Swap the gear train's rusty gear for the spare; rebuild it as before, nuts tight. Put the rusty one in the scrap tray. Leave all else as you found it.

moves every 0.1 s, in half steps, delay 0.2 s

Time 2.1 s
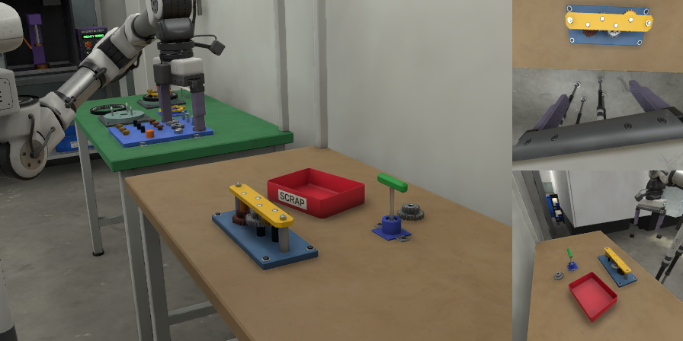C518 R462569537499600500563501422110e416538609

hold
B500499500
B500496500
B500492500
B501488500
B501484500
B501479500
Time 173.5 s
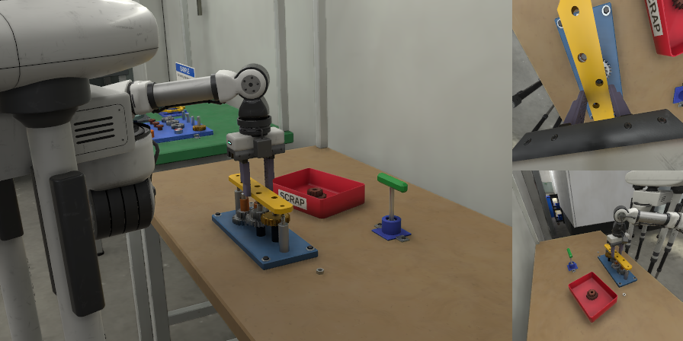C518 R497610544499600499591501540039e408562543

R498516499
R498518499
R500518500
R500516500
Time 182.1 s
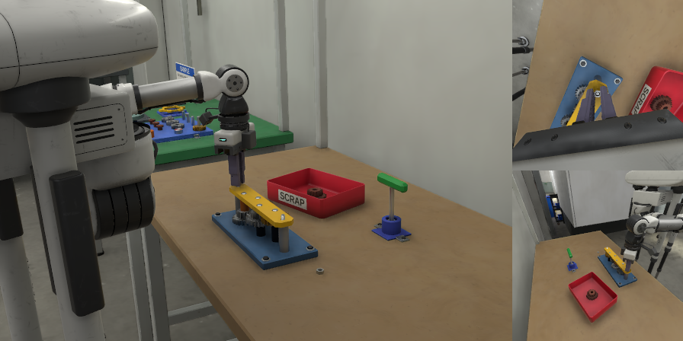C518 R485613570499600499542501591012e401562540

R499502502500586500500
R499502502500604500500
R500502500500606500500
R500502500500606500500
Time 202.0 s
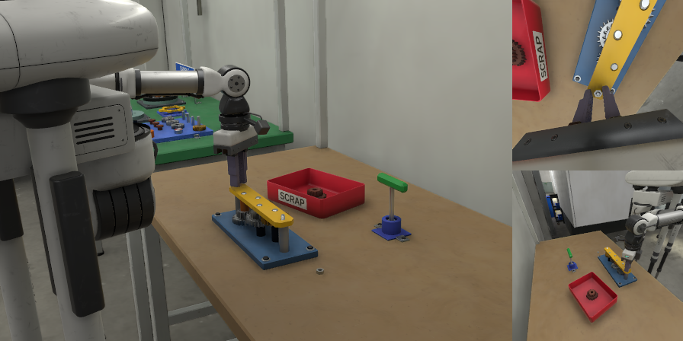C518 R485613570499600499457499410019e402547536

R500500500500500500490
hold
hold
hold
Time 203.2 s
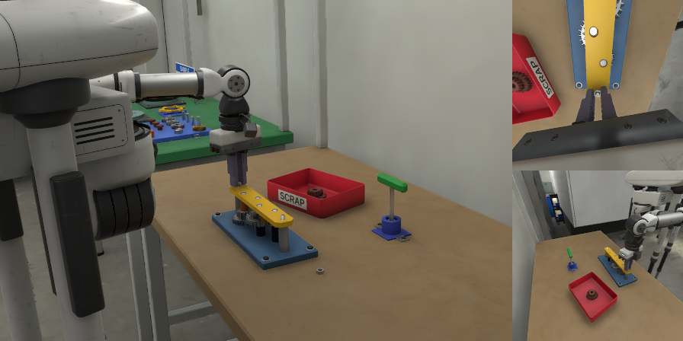C518 R485613569499600499421499438012e402551537

R500500503500610500500
R500500503498610499500
R502500501500610500500
R502500501500610500500
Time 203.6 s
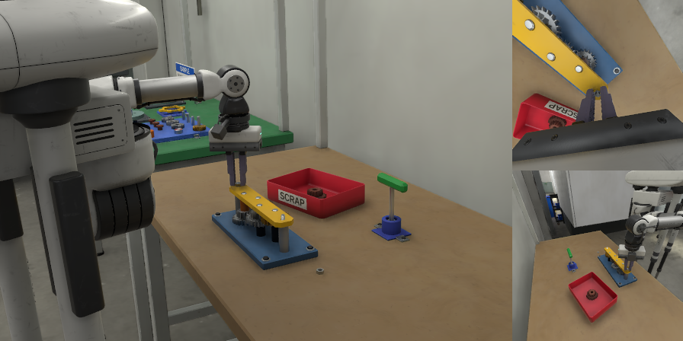C518 R485613569499600499403499524012e401557538

R502500501500610500500
R502500501500610500500
R502500501498610499500
R502500501498610499500
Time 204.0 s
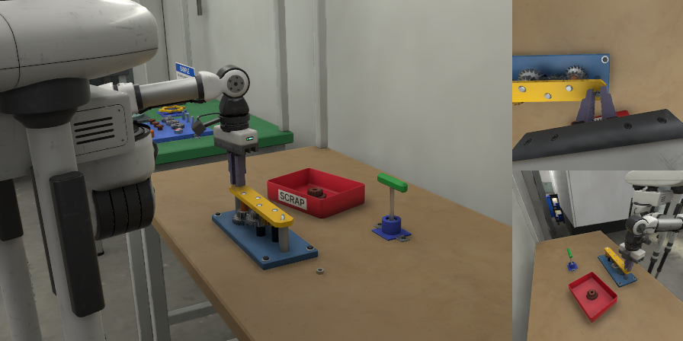C518 R485613569498600499450500587012e401562540

R502500501498610499500
R502502501500610500500
R503502500500610500500e499510502
R503502500498610499500e497492498
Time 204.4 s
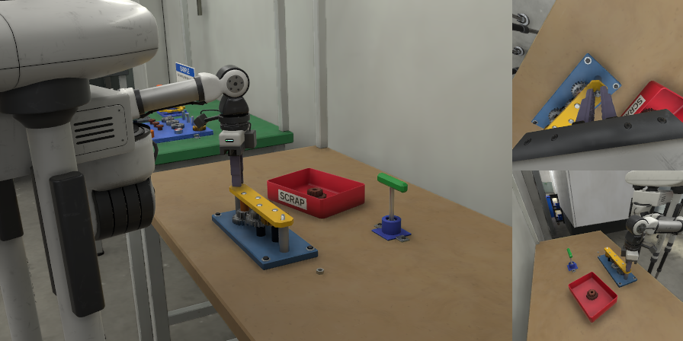C518 R485613570499600499518501598012e401566541

R503502500498612499497
R501502498500612500500
R501502498500610500500
R501502498500610500500
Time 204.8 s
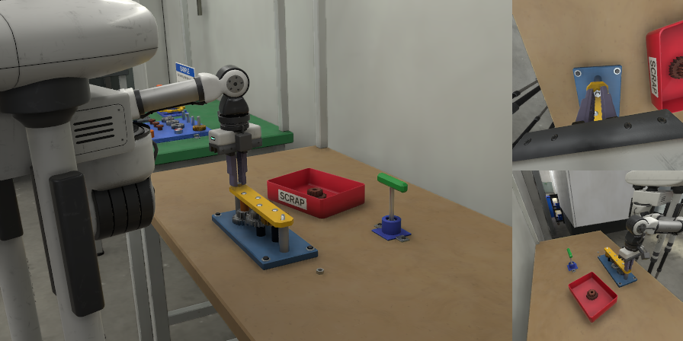C518 R485613570499600499589501546012e401566541

R501502498498610499500e500486497
R501502498497610500500
R498502499500610500500
R498502499500582500500
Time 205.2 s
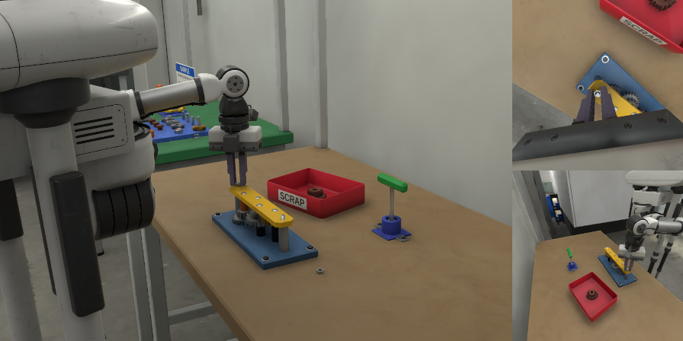C518 R485613570499600499595501468012e401567541

R498502499500540500500
hold
hold
R498502499499498502510
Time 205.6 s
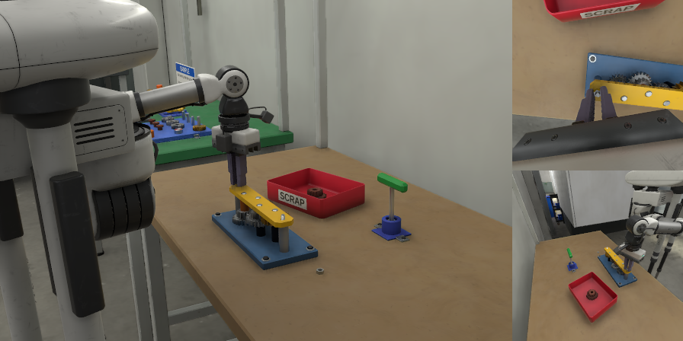C518 R485613570500600500569500428012e401568541

R498502499499498502507
hold
hold
hold
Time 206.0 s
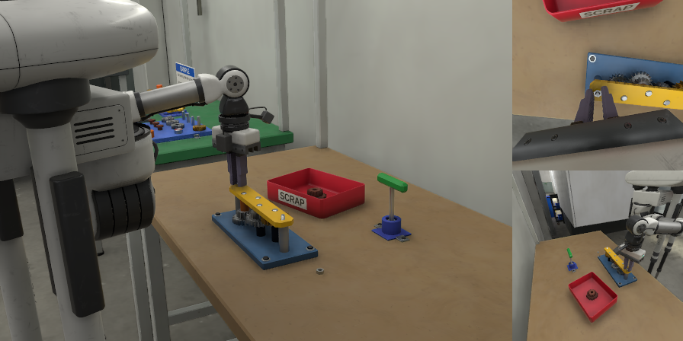C518 R485613570499600499569500428021e401568541

R500500500500472500500
R500500500500428500500
R500500500500400500500
R500500500500392500500
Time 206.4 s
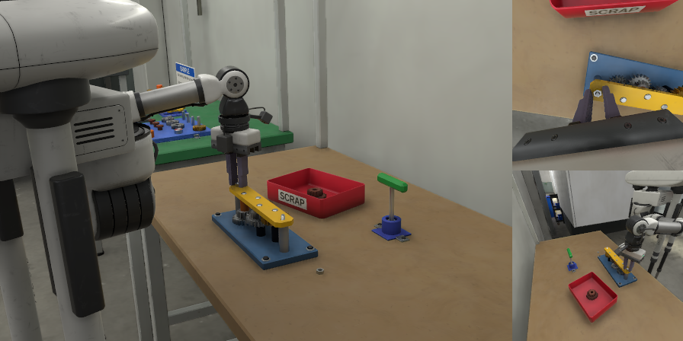C518 R485614570499600499579500439019e401568541

R500500500500390500500
R500500500500388500500
R502498501500390500500
R500500500500390500500
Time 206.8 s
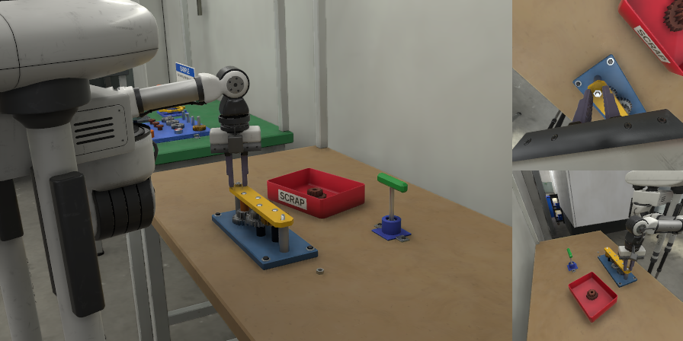C518 R485614570499600499599501514019e401564540

R500500500500390500500
R500500500500390500500
R500500500500390500500
R500500500502390501500
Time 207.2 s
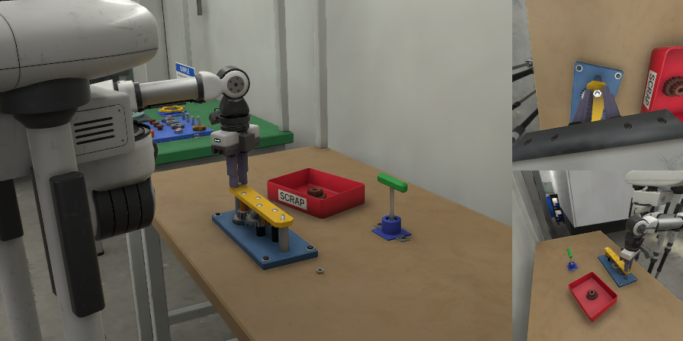C518 R485614570499600499559501581019e401560539

R500500500502390501500
R501500498500390500500
R500500500501390498500
R500500500501390498500e501486496
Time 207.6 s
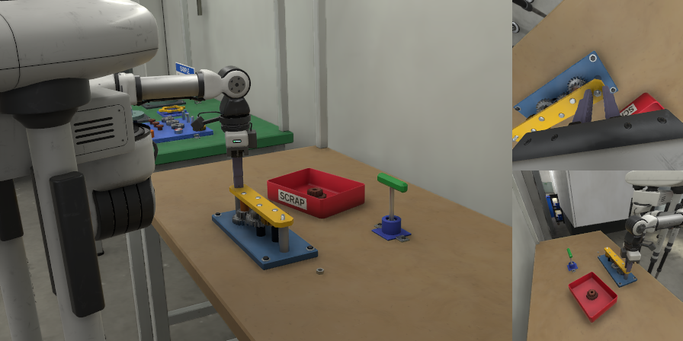C518 R485614570498600499482500598019e402554538

R500500500500390500500e502500501
R500500500500390500500
R500500500500390500500e503496500
R500498500500390500500e499506502
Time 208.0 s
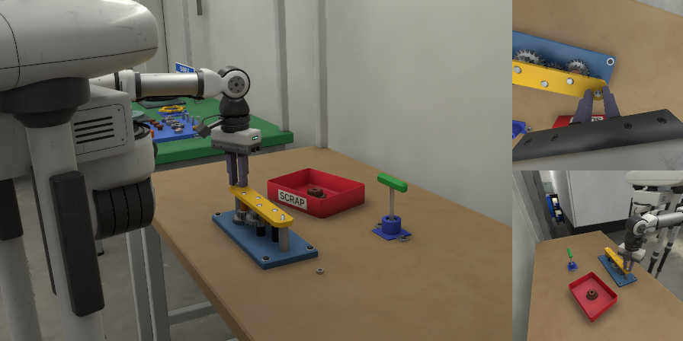C518 R485614570499600499417500555019e402551537

R500500500500390500500
R500500500502390501500e499506502
R500500500502390501500e499506502
R500500500500390500500
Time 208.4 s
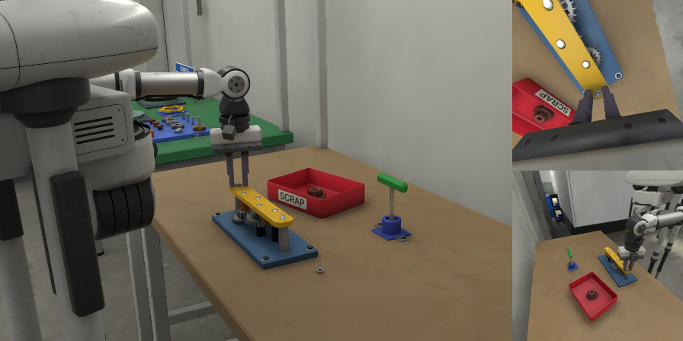C518 R485614570499600499401499488019e402549536

R500500500500390500500e500500500
R500500500500390500500e498510503
R500502500500418500500
R500500500500462500500
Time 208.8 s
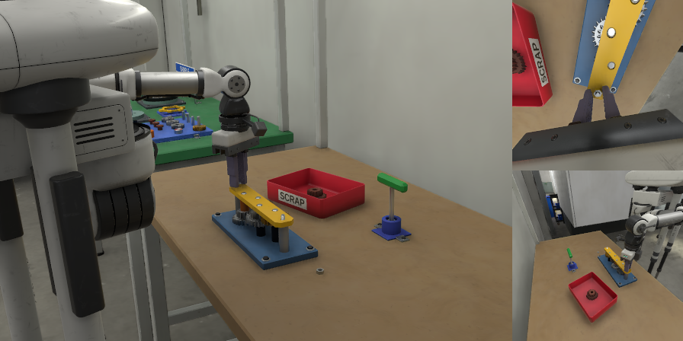C518 R485614569499600499448499415019e402550536

R500498500500490500500
R500500500500500500488
hold
hold
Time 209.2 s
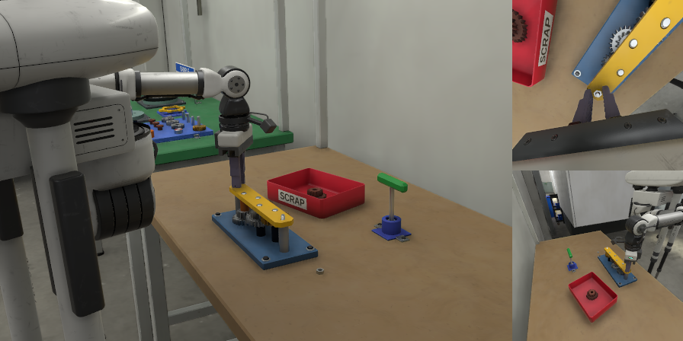C518 R485614570499600499473499404019e402550536

hold
hold
hold
hold
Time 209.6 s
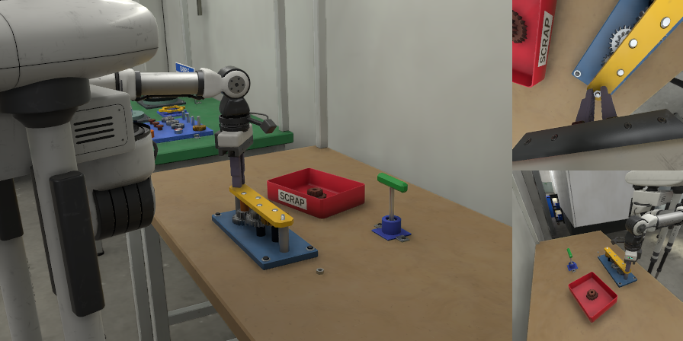C518 R485614570499600499473499404012e402550536

R500500500500526500500
R500500500500568500500
R500500500500596500500
R500500500500604500500
R500500500500606500500
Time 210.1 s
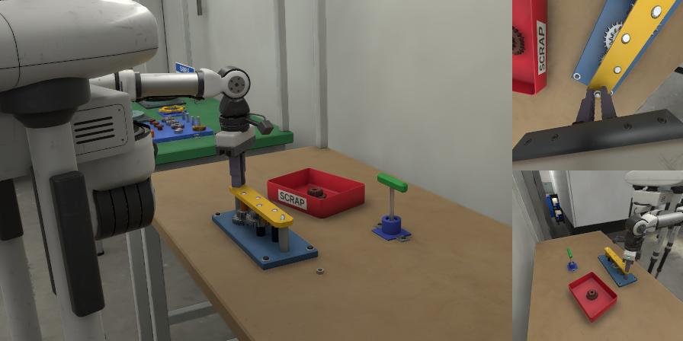C518 R485614570499600499460499408012e402551537

R499500502500606500500
R500500503500606500500
R500500503500606500500
R502500501500606500500e500530507
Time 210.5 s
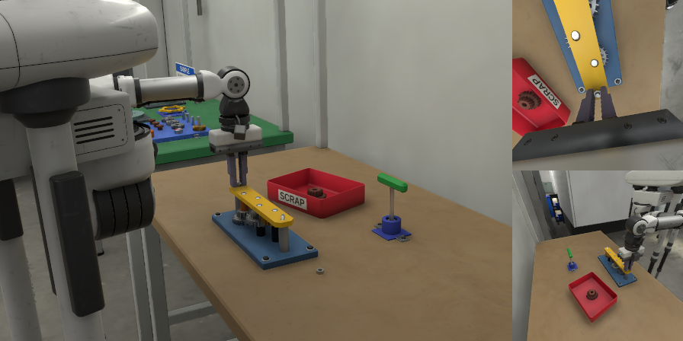C518 R485614569499600499404499471012e401556538

R502500501500606500500
R502500501500606500500
R502500501498606499500
R502500501498606499500
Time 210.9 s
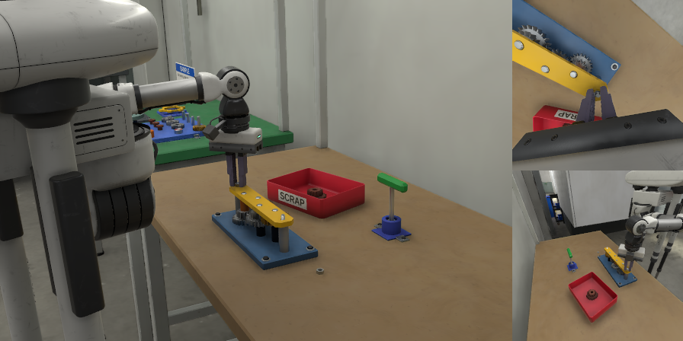C518 R485614569499600500411499546012e401562540

R502500501500606500500
R502500501500606500500
R502500501500606500500
R502500501498606499500
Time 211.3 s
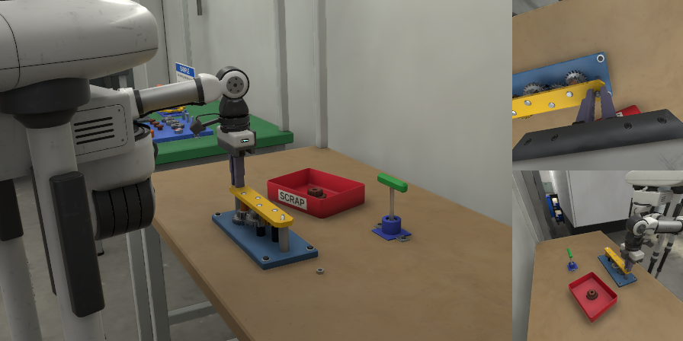C518 R485614570499600499469500595012e401566540

R503500500498606499500e498494499
R503500500500606500500
R503500500500606500500e500498500
R501500498500606500500
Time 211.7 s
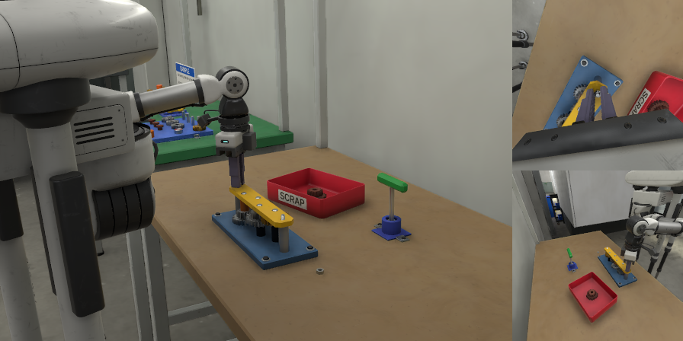C518 R485614570499600499544501590012e401568541

R501500498500606500500
R501500498500606500500e498498499
R501500498500606500500e500482497
R501500498499580502500
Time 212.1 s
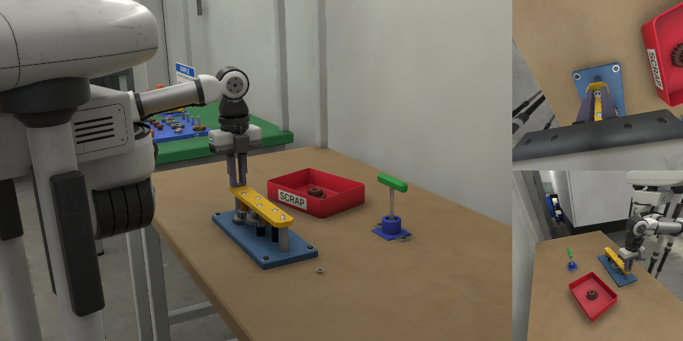C518 R485614570499600500591501542012e401569541

R501500498499538502500
hold
R501500498500504500500
hold
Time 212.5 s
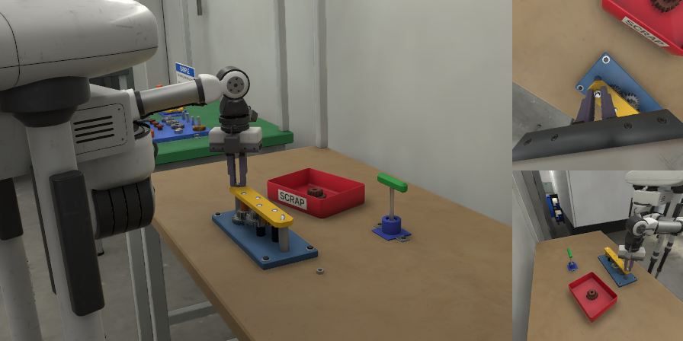C518 R485614570499600499598501480012e401567541

R500500500500502500515
hold
hold
hold
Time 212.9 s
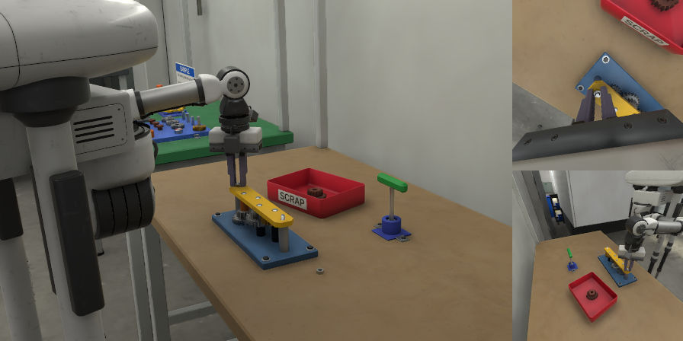C518 R485614570499600500598501479012e401567541

hold
hold
R498486499
R501472496
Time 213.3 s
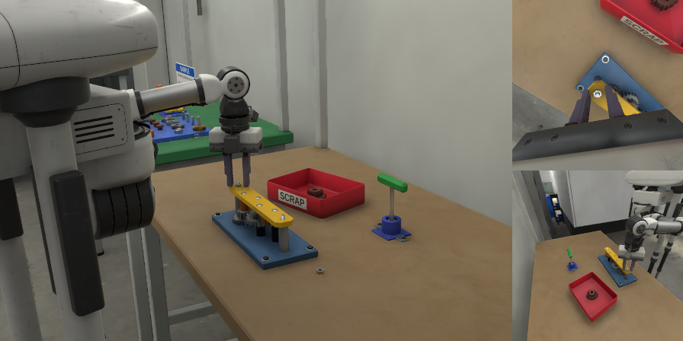C518 R485614570499600500598501478027e401567541

R509464482500496500500
R521466463500488500500
R535480438500480500500
R544496420500474500500
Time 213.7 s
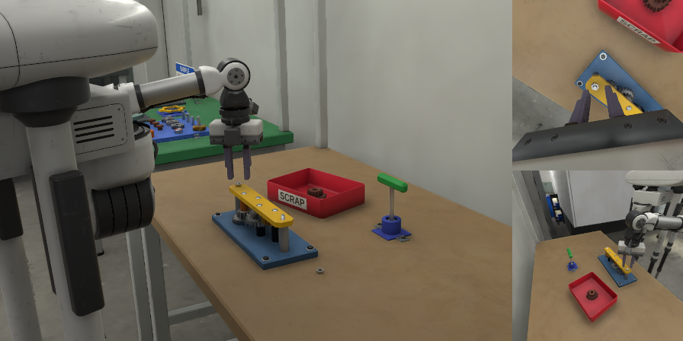C518 R486608567499600500598501481027e402564541

R549504409498472499500
R551504408498470499500
R549504407500470500500
R549504407500470500500
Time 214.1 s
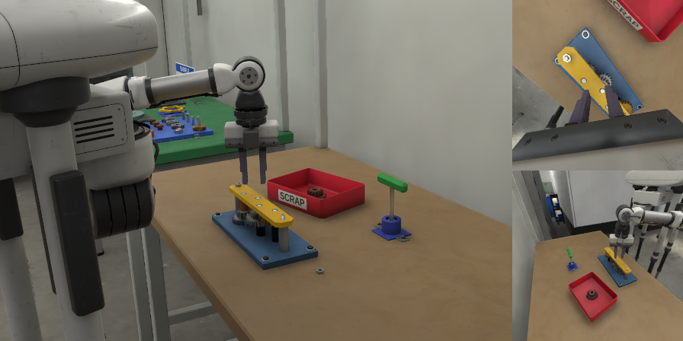C518 R496607550499600499600501499027e406560542

R549504407498470499500
R551504408498470499500
R551504408498470499500
R551504408500470500500
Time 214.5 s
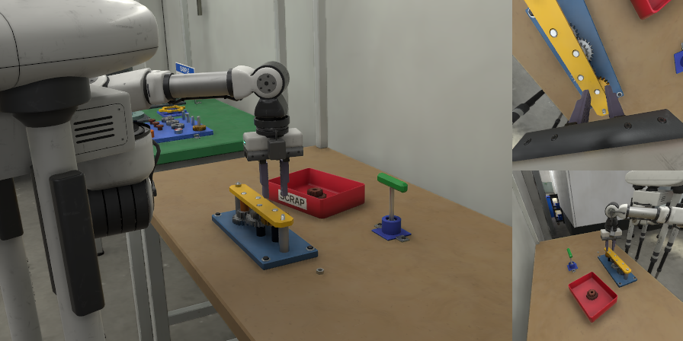C518 R507608531499600500598501522027e417555545

R551504408498470499500e582484508
R549510409498470499500e588504510
R541536423498470499500e580512508
R533562440500470500500
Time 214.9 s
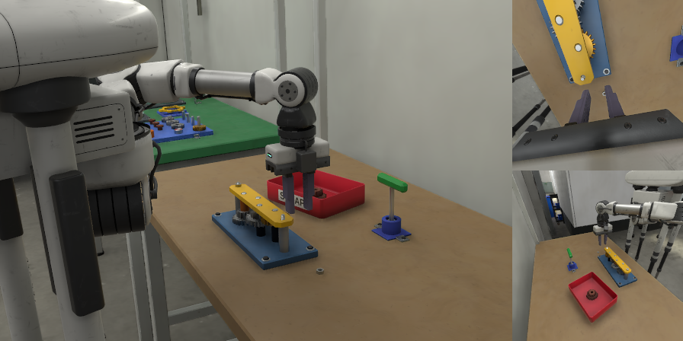C518 R518609511499600500591501542027e433549546

R522578461498476499500
R511580479498486499500
R505564494
R501542498500498500500
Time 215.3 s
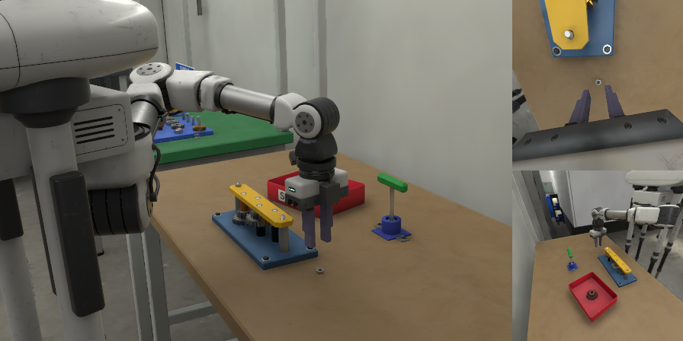C518 R524622500499600499581501559027e448552548

R500520500
hold
hold
R499508502
